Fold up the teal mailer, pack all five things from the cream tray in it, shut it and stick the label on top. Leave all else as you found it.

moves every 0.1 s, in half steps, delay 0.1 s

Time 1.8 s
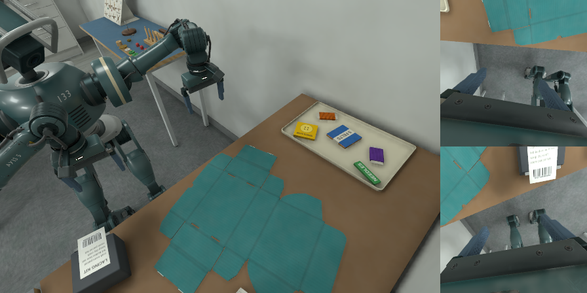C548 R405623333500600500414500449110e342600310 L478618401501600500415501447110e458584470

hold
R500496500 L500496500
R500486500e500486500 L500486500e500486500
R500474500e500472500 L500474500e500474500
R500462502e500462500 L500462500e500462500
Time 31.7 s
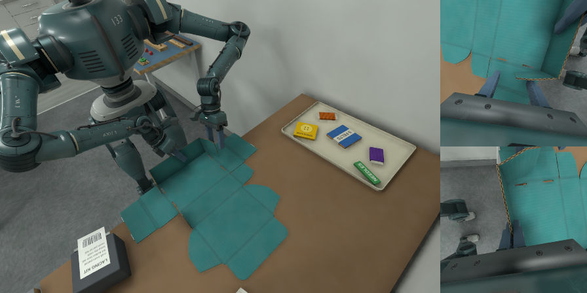C548 R450665378546589500562468428003e378584330 L483655384504593463437531571056e510595474

L448504474
L445508486
L450510499
L459504506
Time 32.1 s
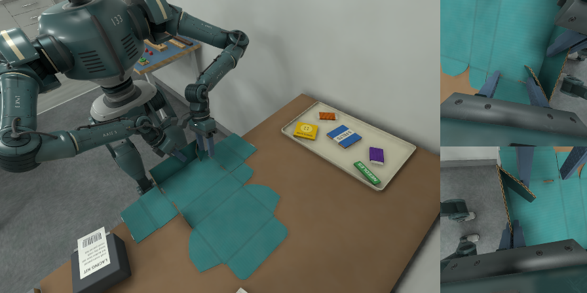C548 R450665378546589500562468428003e378584330 L473655378505593462437532570056e507599465

L477472512
L495436513500500502500
L517412510501490506500
L533412508503476512506
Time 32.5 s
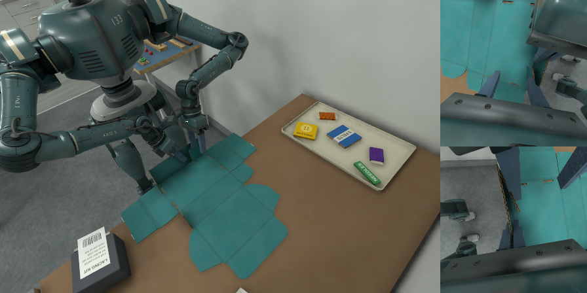C548 R450665378546589500562468428003e378584330 L468647381504592462436531570056e508596464

L551442497506460523500e514466516
L567476491507450529505
L572492486507444531500
R502500500 L572494488507442531504
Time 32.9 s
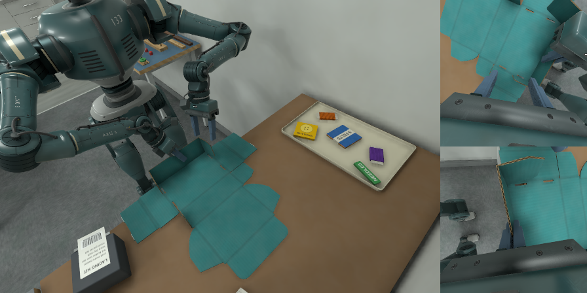C548 R450665378546589500562468428003e378584330 L480637380499594466413516547065e510591468

R502492500 L570496485505444531500
R502482500 L568502485505444531503
R500470500 L562510486507446533500
R500464500 L556518486506446535500
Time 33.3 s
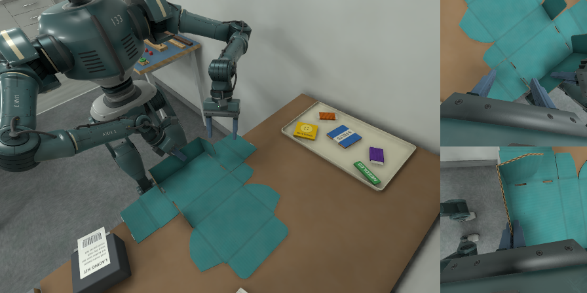C548 R450662378546589501562469428003e377582329 L494636377490594468401492507072e510592469

R500462500 L552526485506448537500
R500464500 L548536485506448539507
R500468500 L544542485504450541500
R500474500 L540546484504452541500
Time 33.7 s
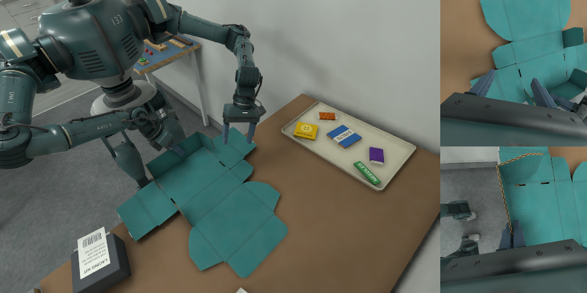C548 R450654378546589501562469428003e377577328 L505643374476591466412465469079e508596467

R502480500 L532560481502456536500
R502486500 L522572478501464532500
R500492500 L501574476500478520500
L481562474e482524476
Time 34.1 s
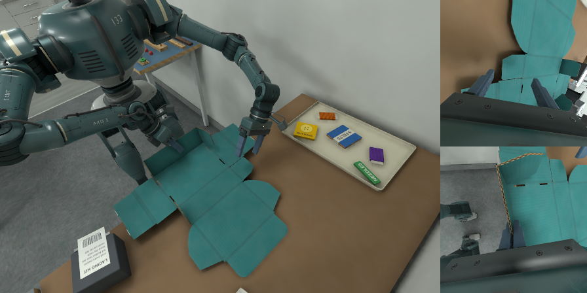C548 R451651378546589501562469428003e377575328 L510656370463583459437445445079e504604462

L469528471503500494500e493504475
R500502500 L465496470509500487500
R500518500 L467474470514500481500
R500538500 L469466473516500480500
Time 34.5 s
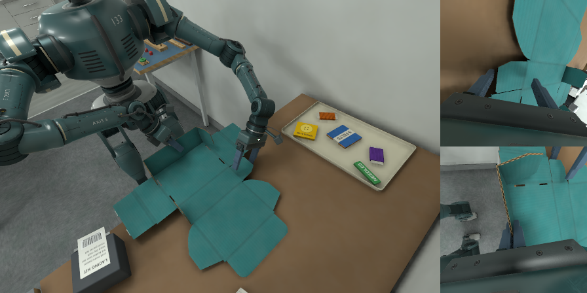C548 R450650378546589501562469428003e377575328 L505661364467586461436449443079e503604458

R502550502 L461472468518500478500
R502556502e503532506 L458486463521500476500
R500546502 L456498463521500476500
R500534502 L458508463520500478500
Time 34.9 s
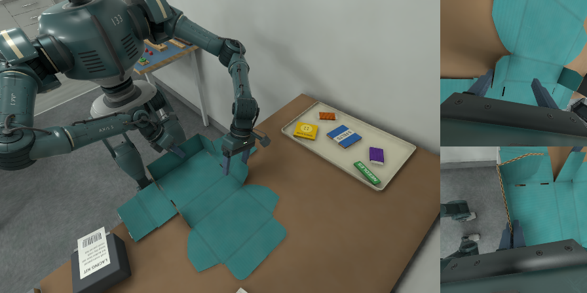C548 R450660378546589500561469428003e377582329 L498656358483595473429469436080e503599448

R500516502 L461516466516500482500
R500506500 L463522466514500483500
L467530468511500487500
L471538473509502489500
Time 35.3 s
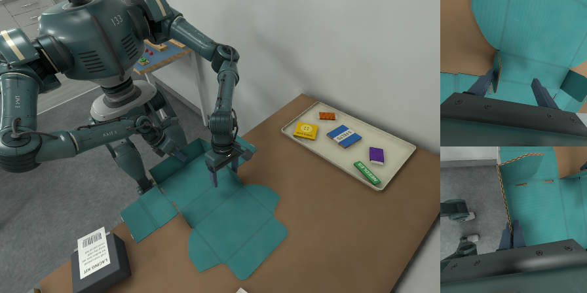C548 R450665378546589500562468428003e378584330 L489658350497599485427488433080e495598433

L478542482509500489500
L485540486509500489500
L493524493507500493500
L498508498
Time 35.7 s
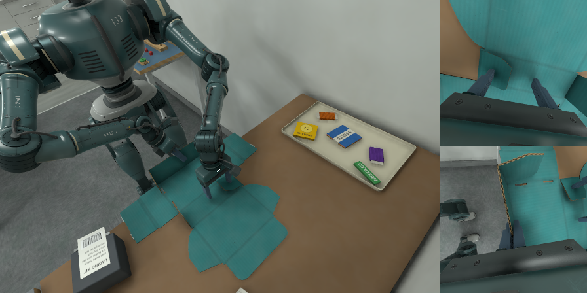C548 R450665378546589500562468428003e378584330 L484667345506600493426500433080e485599423

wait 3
L500502500
L502504500
hold
hold
L498470496500504500500
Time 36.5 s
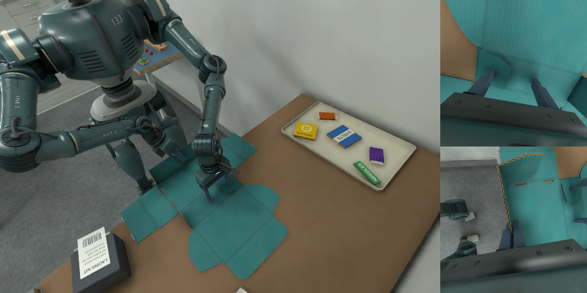C548 R450665378546589500562468428003e378584330 L484668345507600494426501433079e485599423

L497436494500508500505e518466498
R504500502500504500500 L499416494500520500500
R506500503502508502500 L504420500500534500500
R506502499515506514500 L511446507500548502500
